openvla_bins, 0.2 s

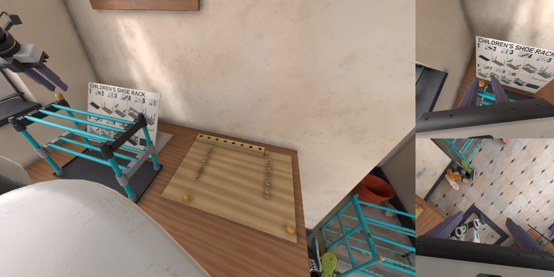R 470 351 60, 0 77 64, 26 62 -74, 128. L -572 -196 619, -3 35 94, 100 -5 5, 35. Base. Head 40 40. Camera 574, 0 -77 -64

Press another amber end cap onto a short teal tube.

128 128 128 128 128 128 255 155 128 126 128 132 133 70 128 128 128 128 128
